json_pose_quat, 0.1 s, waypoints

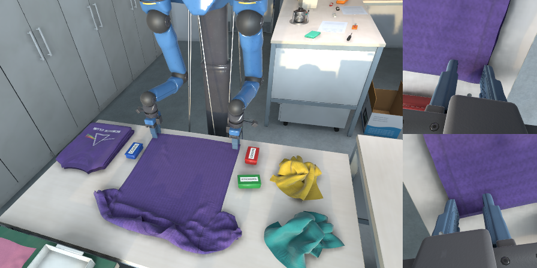R 279 -241 825, 0 0 -100, 100 0 0, 33. L 265 200 824, 0 0 -100, -100 0 0, 31. Base. Camera 1247 420 1713, -72 -30 -63, -32 95 -8
{"right": {"position": [0.279, -0.241, 0.825], "rotation": [0.002, -0.707, -0.707, 0.001], "gripper": 0.033}, "left": {"position": [0.265, 0.200, 0.824], "rotation": [0.001, 0.708, -0.706, -0.001], "gripper": 0.031}, "base": [0.000, 0.000, 0.000]}

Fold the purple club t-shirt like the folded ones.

{"right": {"rotation": [0.001, -0.707, -0.707, 0.000]}, "left": {"position": [0.266, 0.200, 0.824]}}
